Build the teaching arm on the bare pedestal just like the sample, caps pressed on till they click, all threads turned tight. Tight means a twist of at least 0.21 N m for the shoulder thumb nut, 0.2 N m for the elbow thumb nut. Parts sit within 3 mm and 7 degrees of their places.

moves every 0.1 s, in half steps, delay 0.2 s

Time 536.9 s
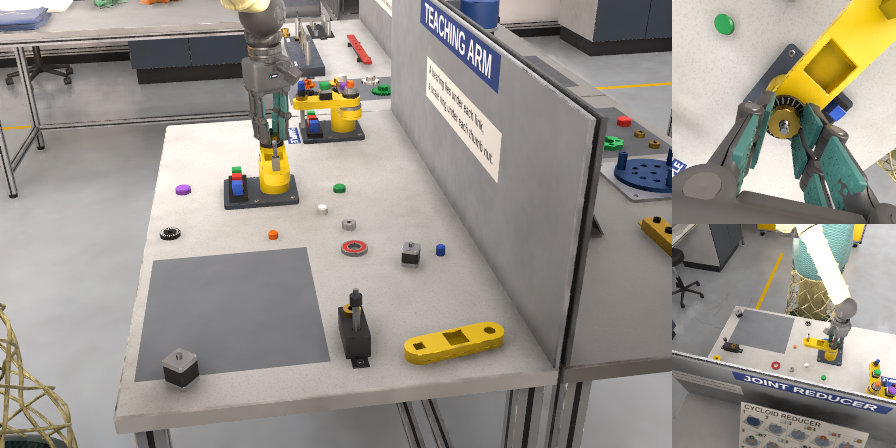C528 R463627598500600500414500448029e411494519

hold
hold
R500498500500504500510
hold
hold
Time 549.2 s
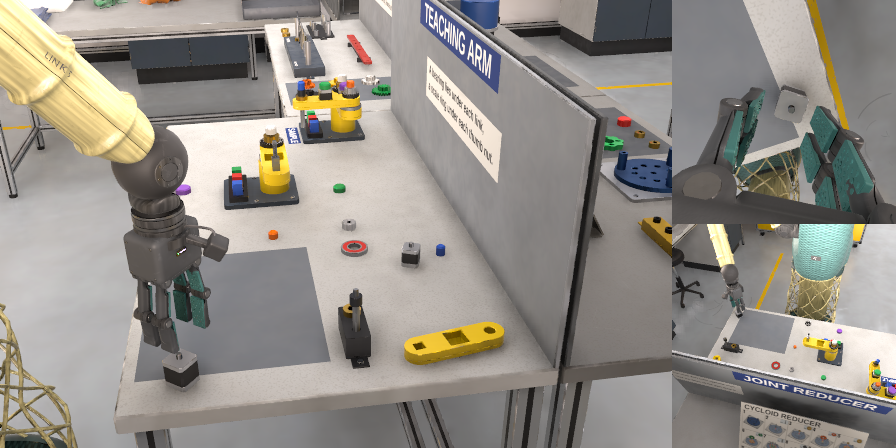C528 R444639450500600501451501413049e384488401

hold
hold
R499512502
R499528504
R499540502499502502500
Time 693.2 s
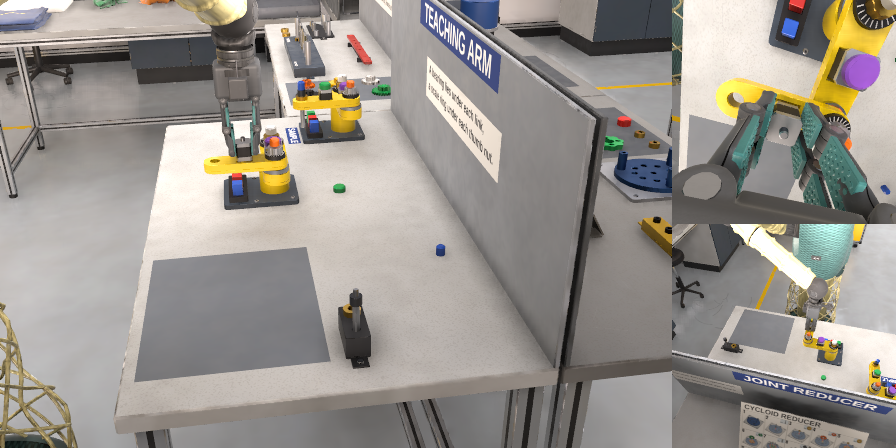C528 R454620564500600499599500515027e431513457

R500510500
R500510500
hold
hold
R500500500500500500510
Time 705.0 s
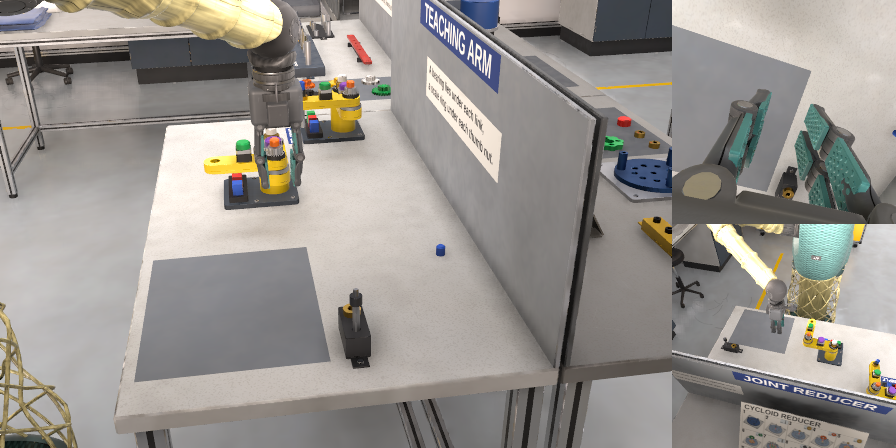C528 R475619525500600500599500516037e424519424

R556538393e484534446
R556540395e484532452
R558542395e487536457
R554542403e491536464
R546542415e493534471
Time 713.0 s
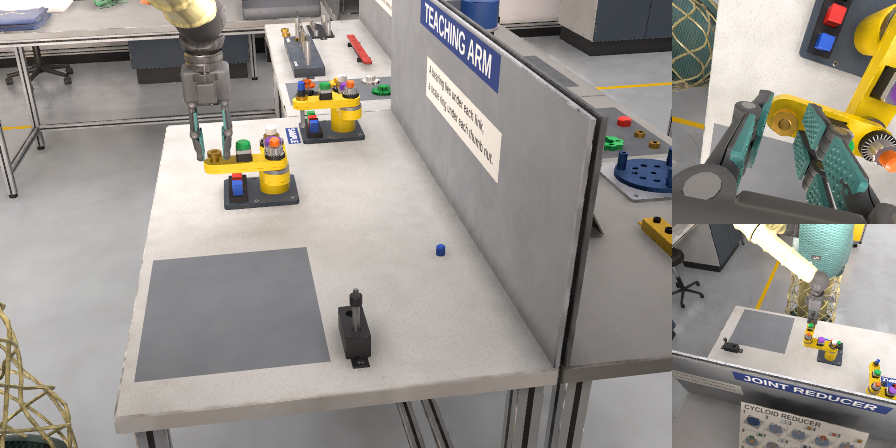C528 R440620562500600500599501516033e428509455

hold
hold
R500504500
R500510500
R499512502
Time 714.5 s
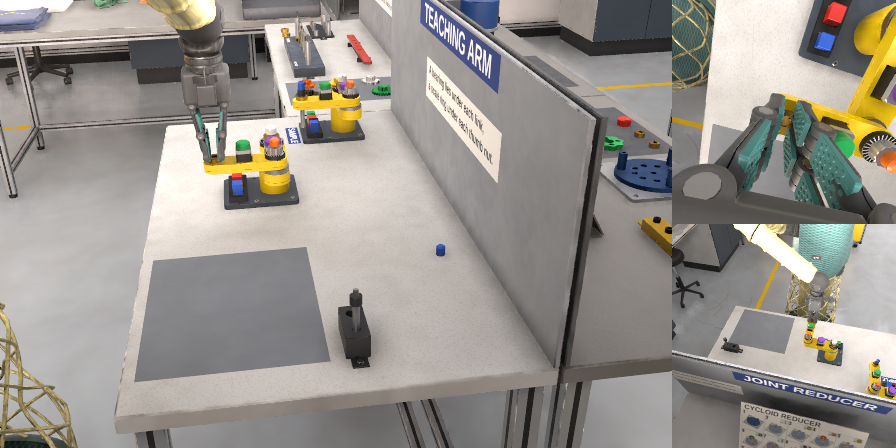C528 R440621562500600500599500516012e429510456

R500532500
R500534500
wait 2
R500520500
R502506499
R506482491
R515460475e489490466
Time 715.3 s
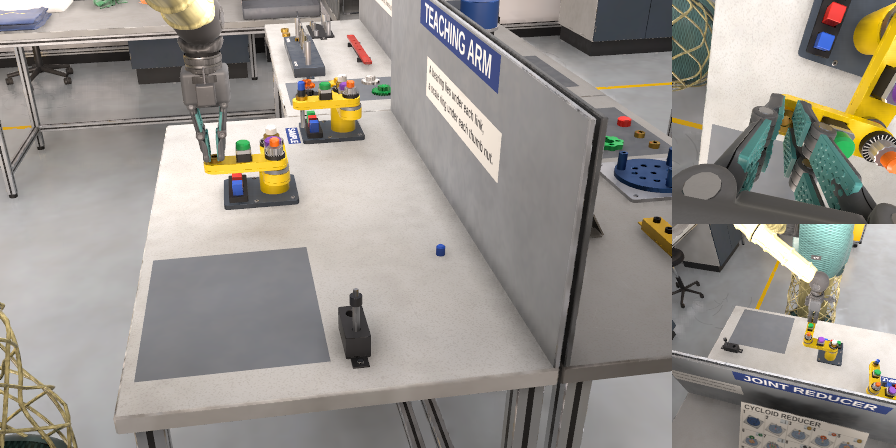C528 R440621562500600500599500516012e429509456

R534454445e483494433
R555468413500500500505e481502412
R568484396e480512405
R571494393500500500509e480518407
R569500392e478522413
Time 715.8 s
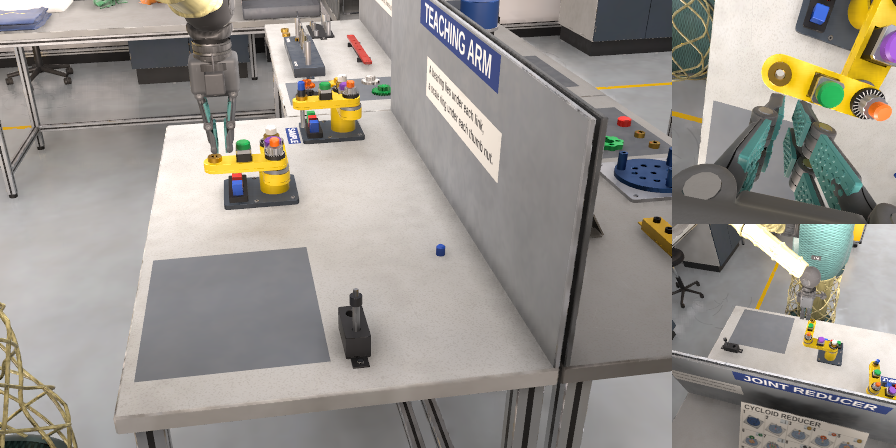C528 R450613548500600500599500516016e424509437

R569502392498500499504e477524419
R569506392e477526425
R569510392498500499504e478528430
R571512393e478528436
R569514392e480528445
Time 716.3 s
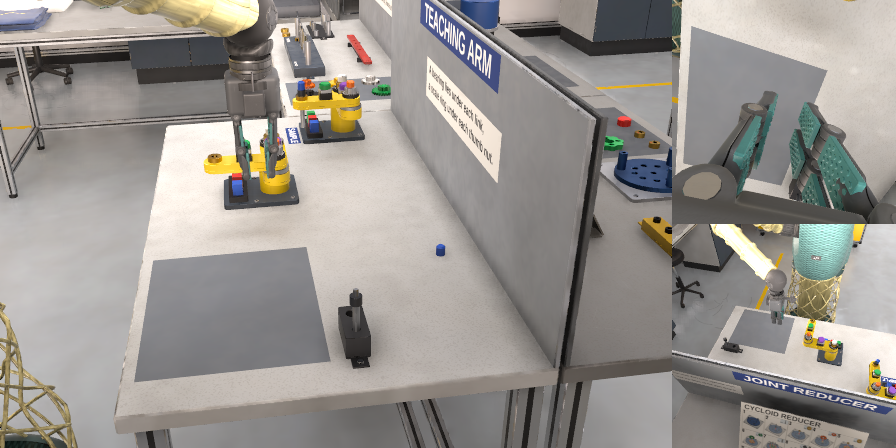C528 R469613518499600500599501516028e418517414

R568516394498500499503e481528449
R570518395e484530454
R570520395e486532459
R568522394e489532466
R562526403e491530473
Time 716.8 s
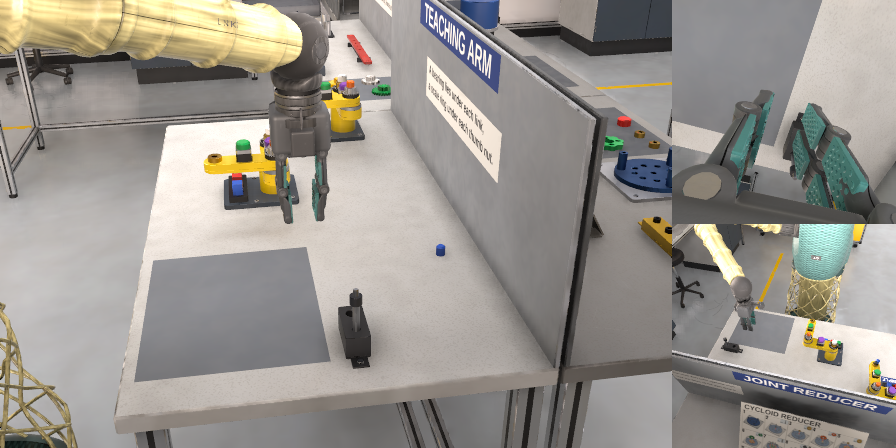C528 R489617488499600500599501516032e413525400

R556530416e495528480
R538528444
R520524472
R508512492
hold
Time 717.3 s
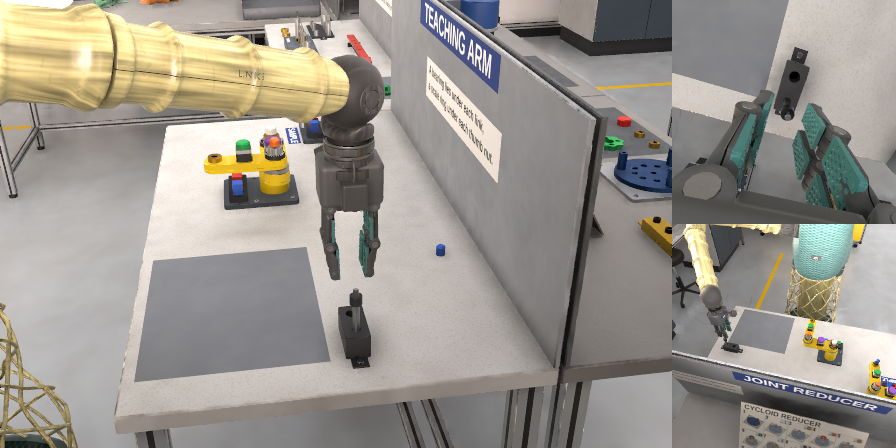C528 R503625466499600500599501516032e412532396

hold
hold
hold
R499512504
R500524506
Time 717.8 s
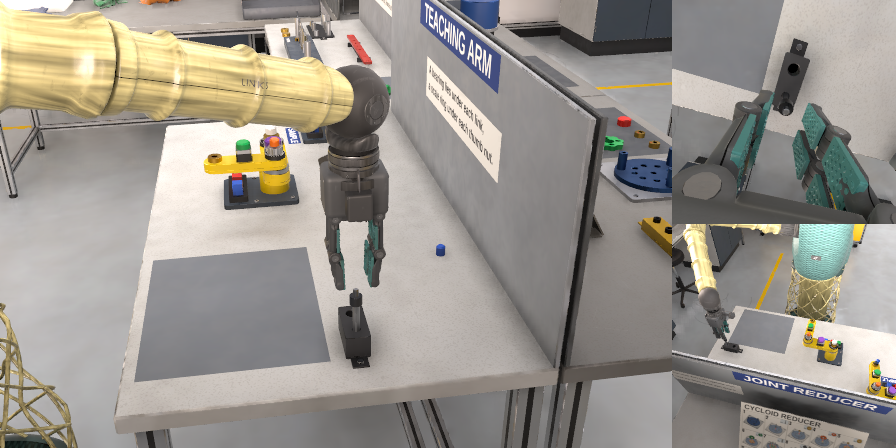C528 R503626465499600499599501516032e412532396

R501536504
R499540502
R498534499
R500522500501500498500e502516494
R499510502e500512494
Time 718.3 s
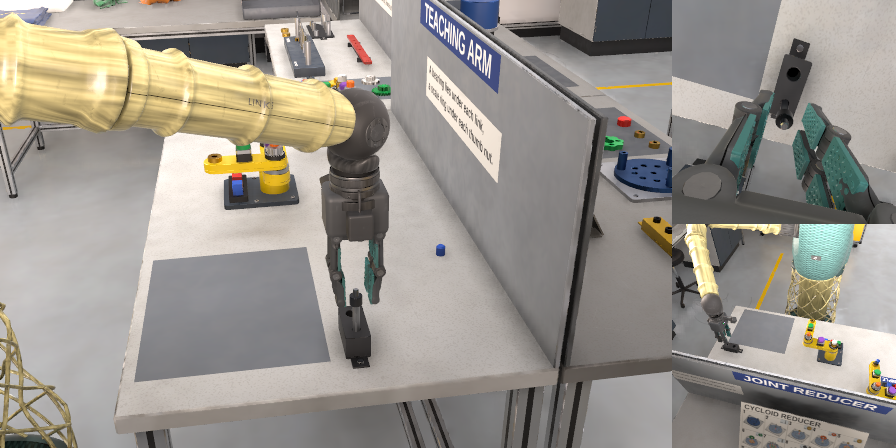C528 R503635466499600499599501516032e414535397

hold
hold
hold
hold
R500498500500500500468
hold
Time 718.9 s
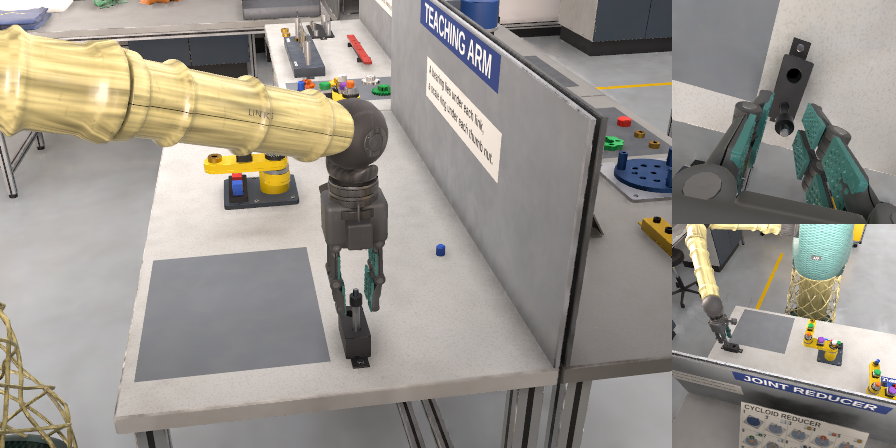C528 R503636466500600500599500516032e414536396

R499500502
hold
hold
hold
R499492502
R499478502
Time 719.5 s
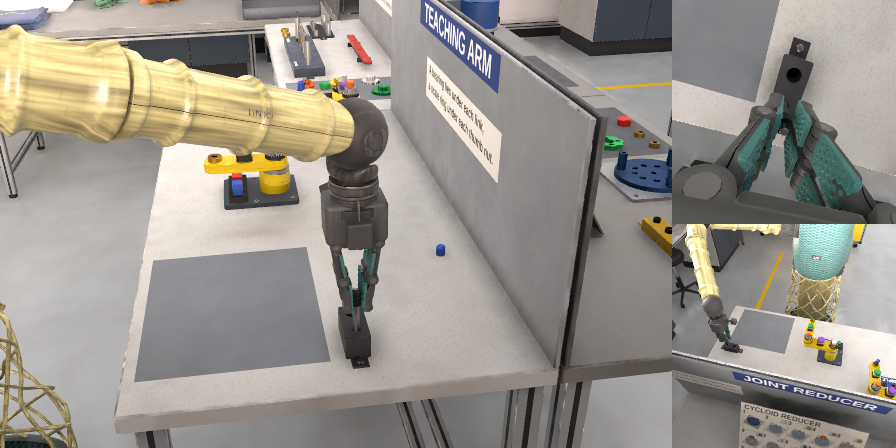C528 R503636466500600500599500516013e414536397

R498460501
R497446503
R488444520
R471450546e495476505
R456456569e497476510
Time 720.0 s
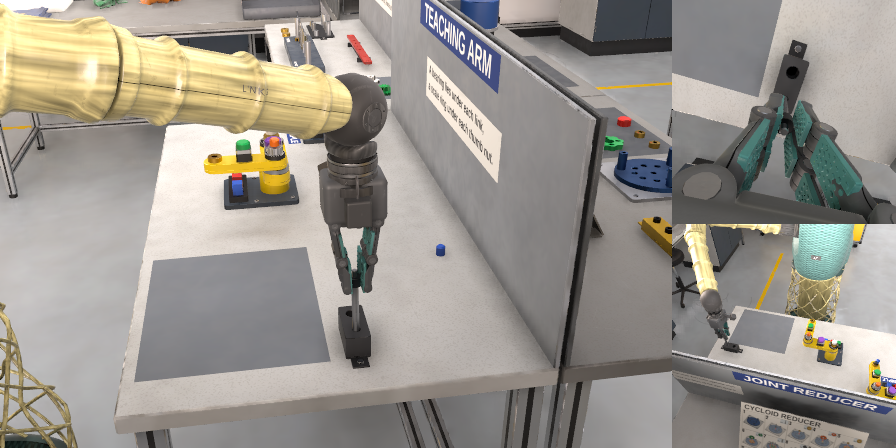C528 R502626467500600500599500516013e412531396

R449460581e503472519
R445464587e504468524
R443466588501500502500e507468529
R443468588e508470531
R445466587e509470534
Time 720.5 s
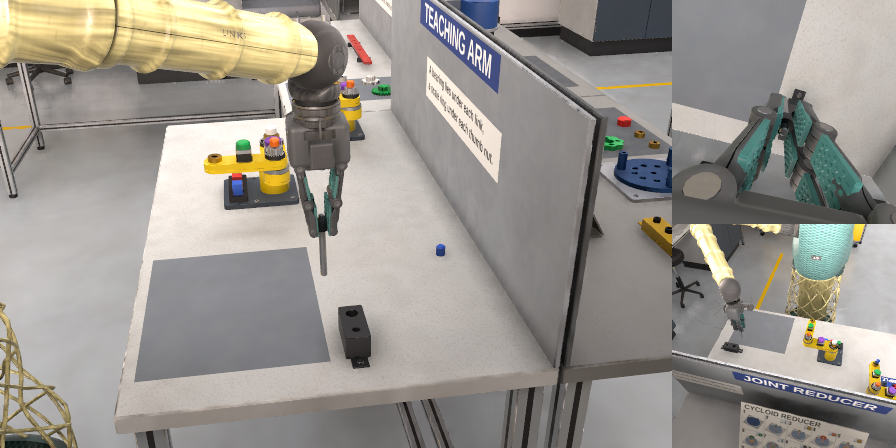C528 R490616486500600499599500516013e412525400

R443468588e510470538
R443470588e511470542
R445472589e511468544
R445472589e512468549
R443474588e513470551
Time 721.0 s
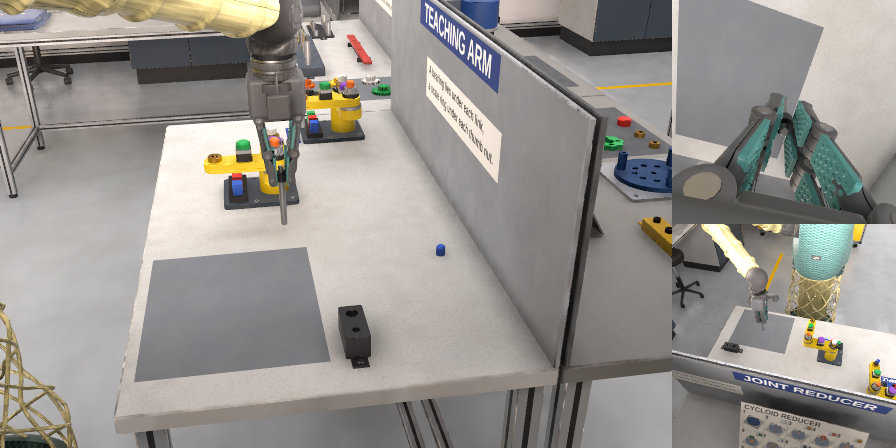C528 R475607510500600499599500516013e415516410

R443474588e512470555
R443476588e511470557
R442476590e510472561
R442478590e511474565
R442482590e511474567
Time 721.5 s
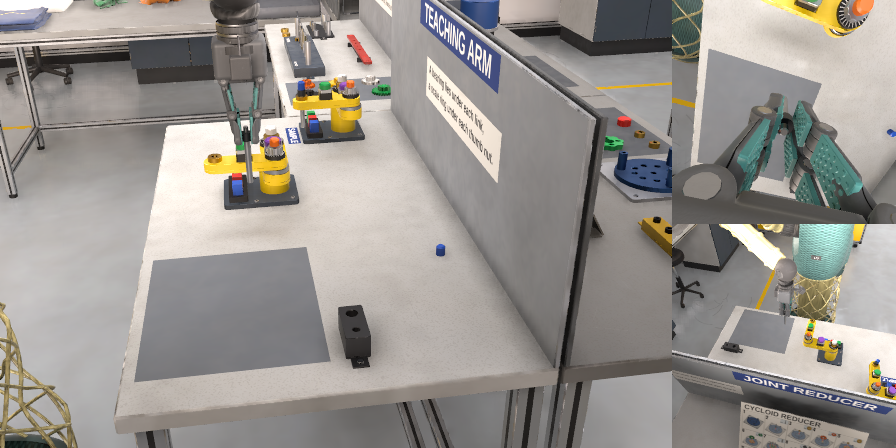C528 R457600537500600499599500516013e419505429

R443486588e510476571
R445492587e509480573
R453502572e508488562
R471512546
R486514521
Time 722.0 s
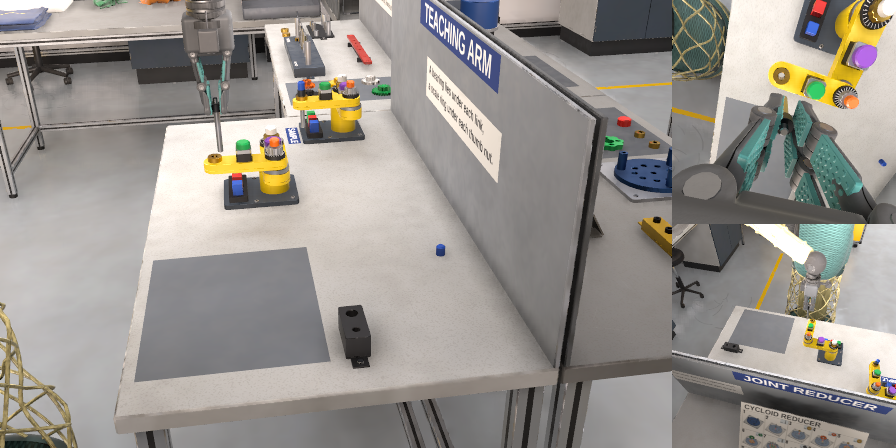C528 R443597558500600499599500516013e421500445

R496508505
hold
hold
hold
R501504498
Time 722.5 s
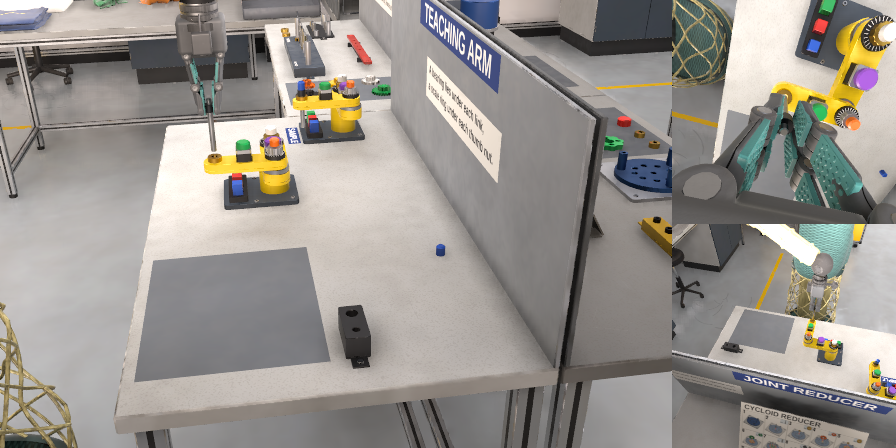C528 R440600563500600500599500516013e422499452

R499508498
R499510498
R498510499
R499510502
R500512500
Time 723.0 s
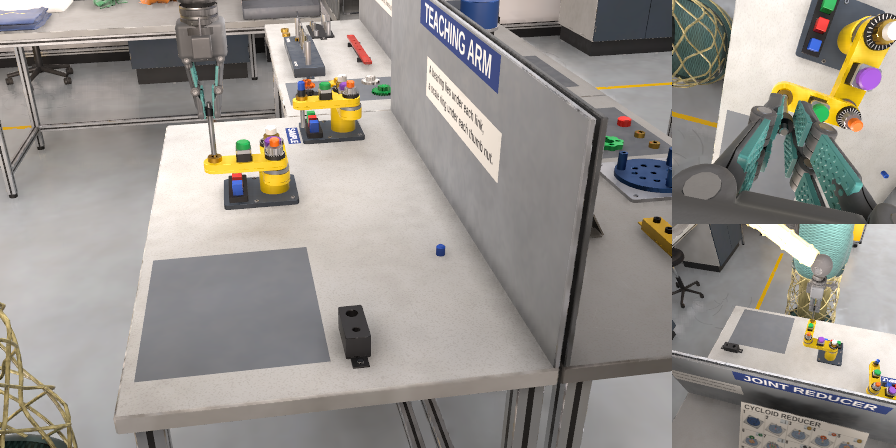C528 R440601562500600500599500516013e422500452

R500512500
R498512499
R498508499
hold
hold
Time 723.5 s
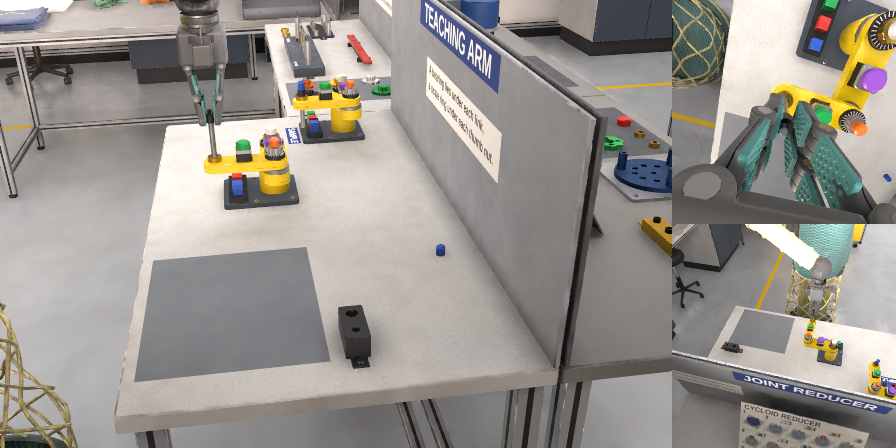C528 R440605562500600500599500516013e423501452

R500514500e508510502
R500528500e511516505
R500540500e512518508
R499542502e514518510
R498544501e513518512
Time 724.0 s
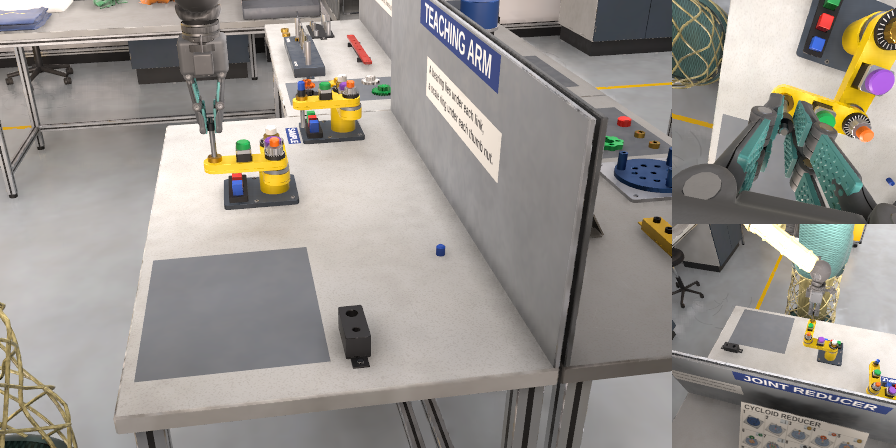C528 R441609562500600500599500516013e424502453

R500542500e511518511
R500534500e509514506
R500522500e507512506
R498512501e503506503
R498502501
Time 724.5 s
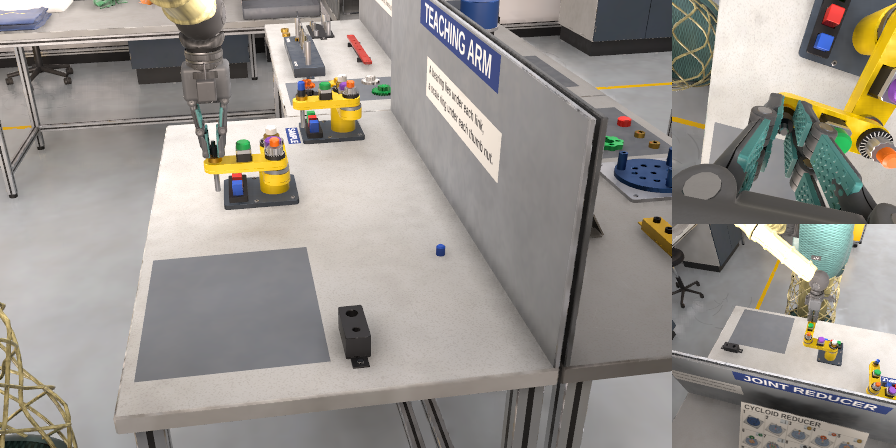C528 R441620562499600500599501516013e428507456

hold
hold
R499500496
R501500490
hold
R500500492498500499500
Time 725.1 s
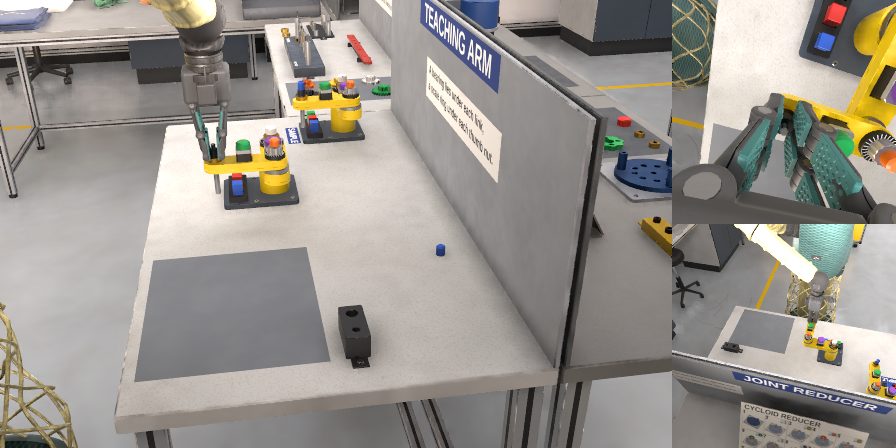C528 R440621562500600500599500516013e428508456

hold
hold
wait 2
R499500498
R498500499
hold
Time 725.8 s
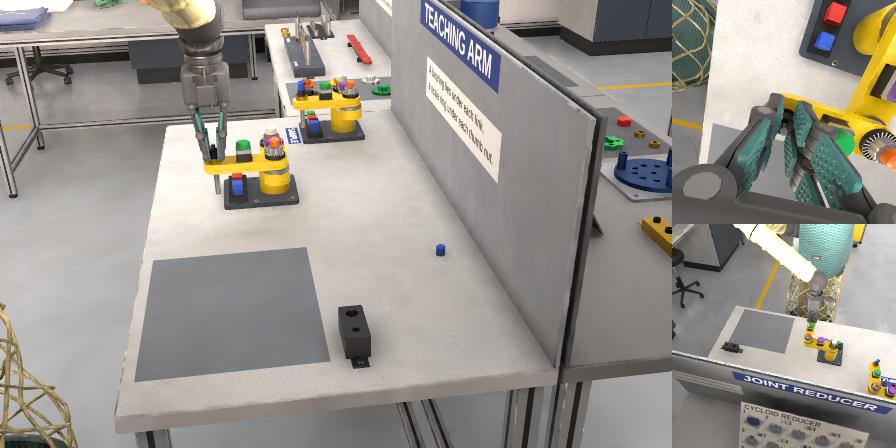C528 R440621562500600501599500516013e428508455

hold
R500502500498500499512
hold
hold
hold
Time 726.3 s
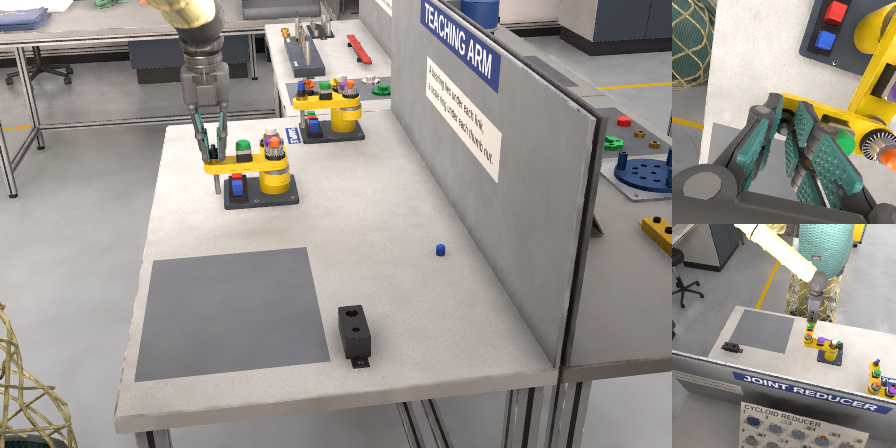C528 R440621562500600500599500516025e428508456

hold
hold
R498486499
R500472500
R507456498e492490483
R520448495
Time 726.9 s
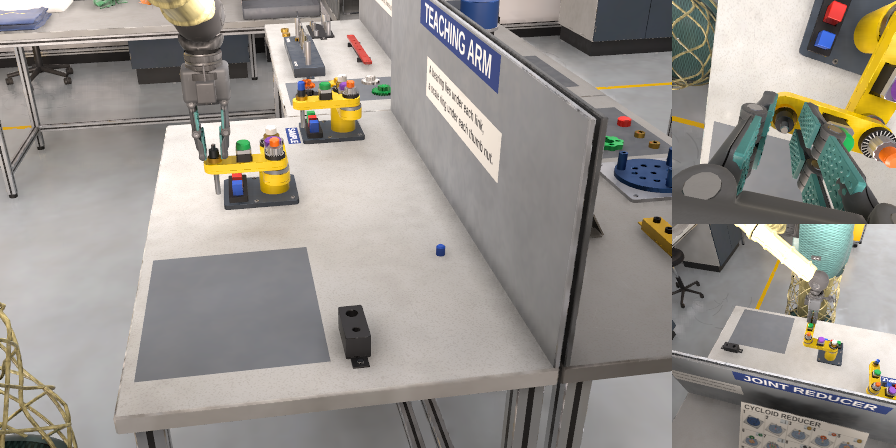C528 R440619562500600499599500516025e427507456

R554462484
R588482474e505518474
R610502468e515536475
R620518464500500500503e519542482
R622528463500500500503e523546492
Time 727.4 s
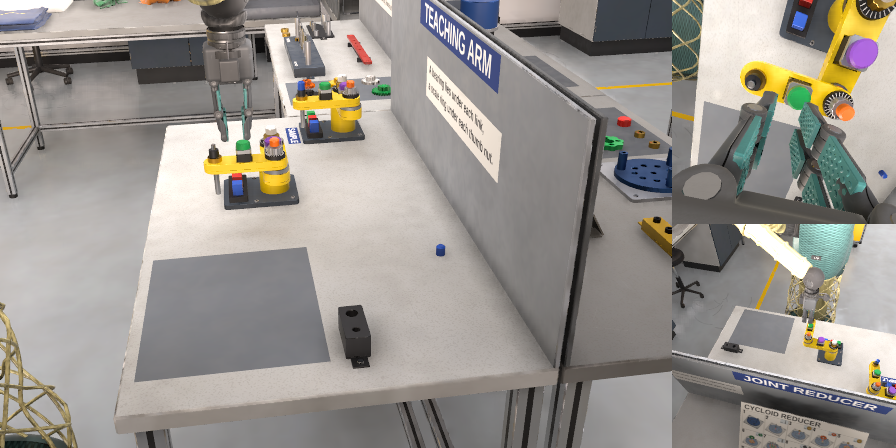C528 R458610557500600500599500516025e427509449

R620532464e523546498
R619536466e524548504
R619540466e525554509
R617544466e525556515
R615546465e525556521
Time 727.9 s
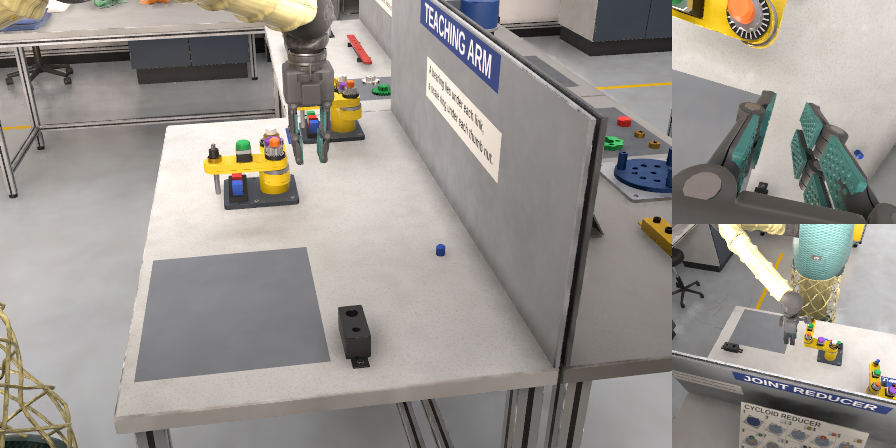C528 R488618548499600500599501516028e432520448

R615548467e526560528
R615550467e526564534
R615556467e524570540
R610558470e524574548
R596562474e519572551
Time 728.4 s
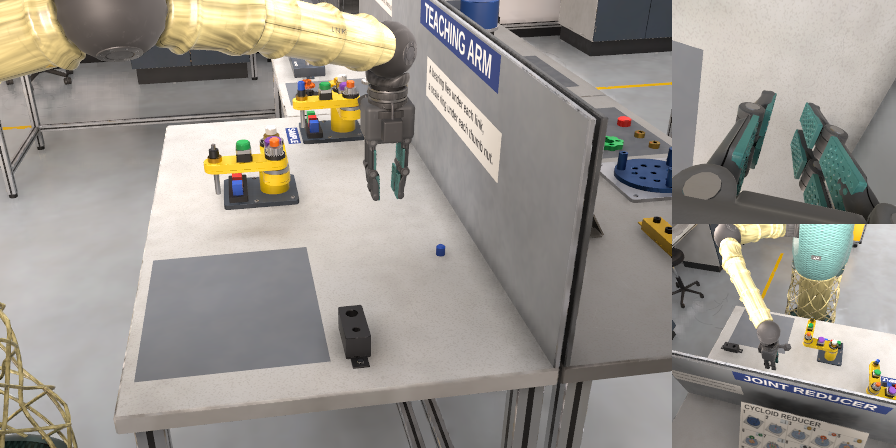C528 R523633537498600500599502516028e441541457

R578562480e516572548
R547550488
R520534495
R504514501
hold
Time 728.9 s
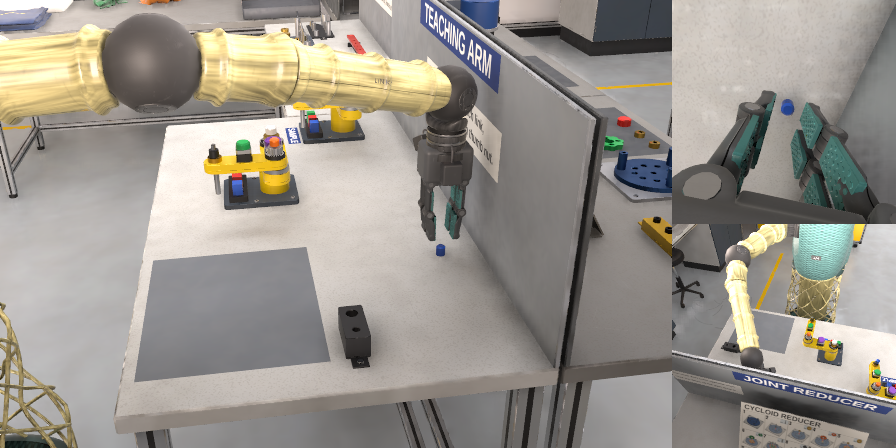C528 R541646532499600500599501516028e444556467

hold
R499500502
R499502502
R499510504
R498520506
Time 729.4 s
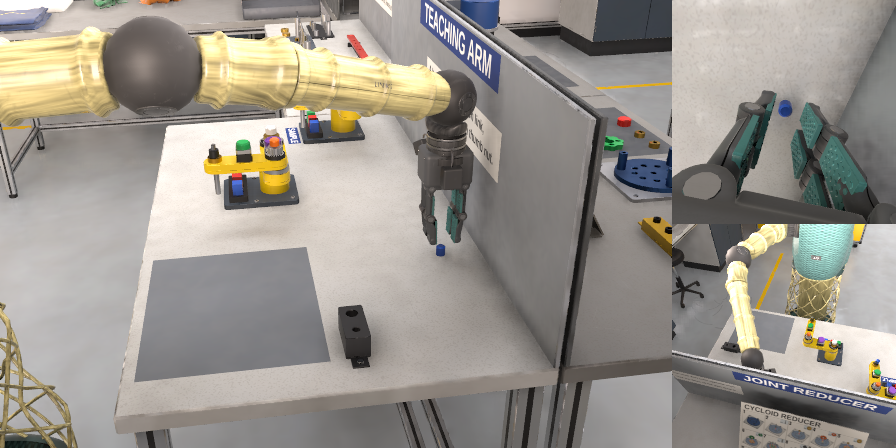C528 R541647532500600500599500516028e445557467

R501530504
R501534502
R499528502
R498518501
hold
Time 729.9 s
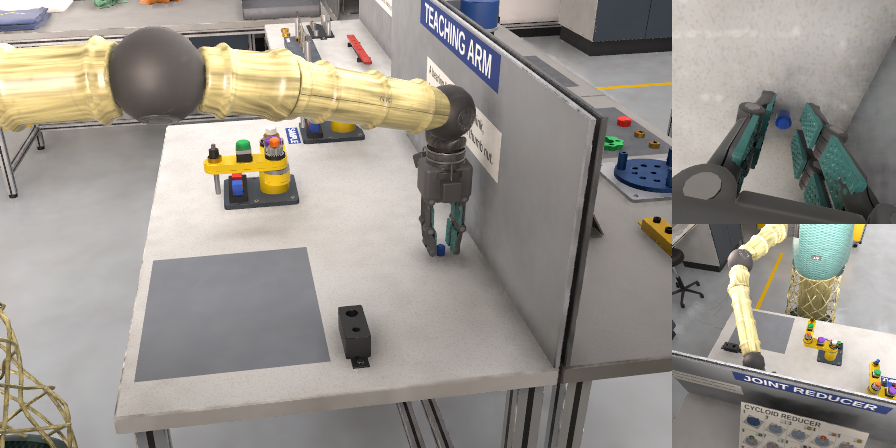C528 R541655533500600500599501516028e445561469

R500502500
hold
hold
R499498502500500500472
hold
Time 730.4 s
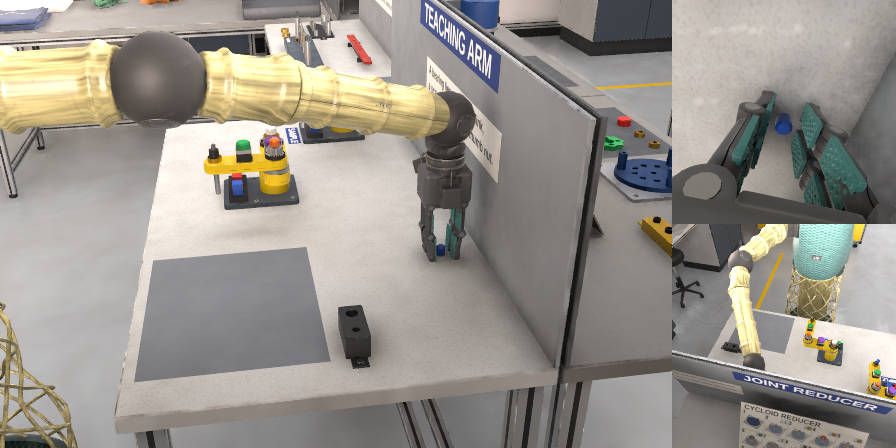C528 R541656533500600500599500516028e445562470

hold
hold
hold
R498490499
R493478502
R473456509e495462474
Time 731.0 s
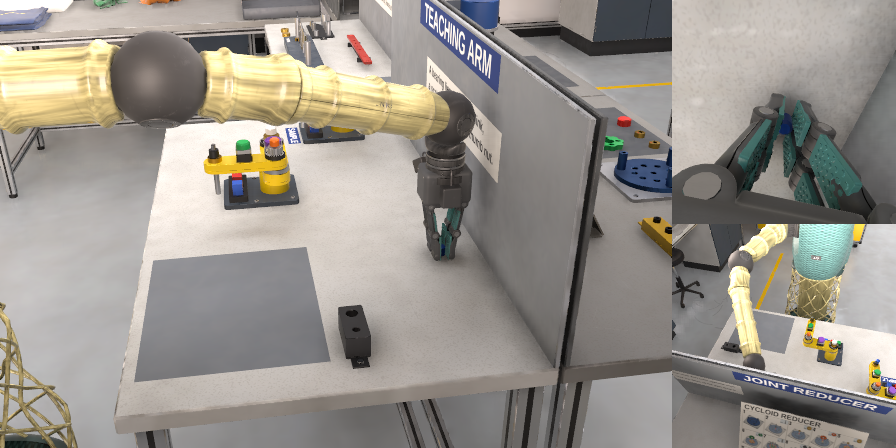C528 R541656533500600500599500516011e445562470

R448438515e489440456
R428432520e486428453
R417436525e483428456
R411444530e481434462
R409446529e480438466
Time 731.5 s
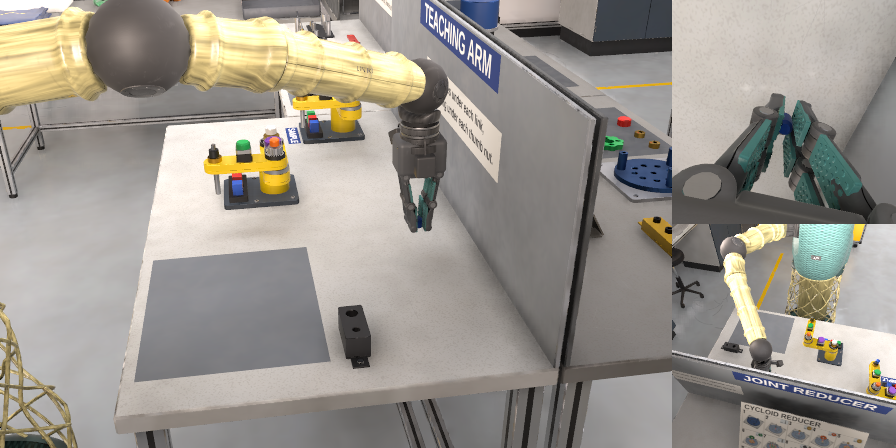C528 R526640537501600500599499516011e442545459

R407448529e479442469
R405448528e480444476
R405452530e479446480
R405454530e479448484
R405456528e479450486
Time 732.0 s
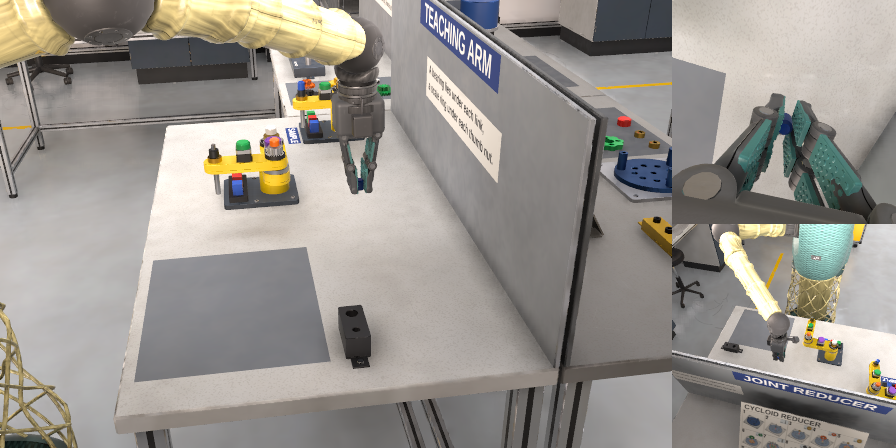C528 R503628544501600500599499516011e438531452

R405456528e478454490
R403456529e479456494
R402460531e480456499
R402462531e481456503
R400466531e480458505
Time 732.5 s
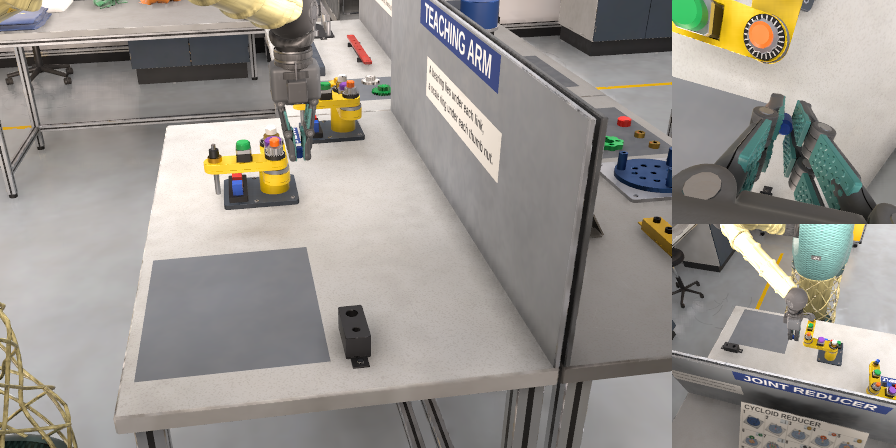C528 R477616552501600500599499516011e431517449

R398470532e481462509
R400478533e484466514
R407492531e487472517
R418508525e492482521
R448520517e502496517
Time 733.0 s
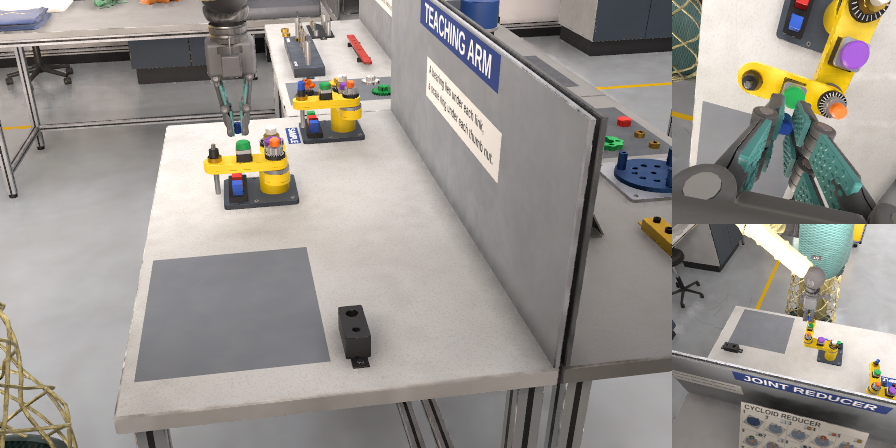C528 R448608561501600500599499516011e425504452

R477524508
R493516502
hold
hold
R500500500
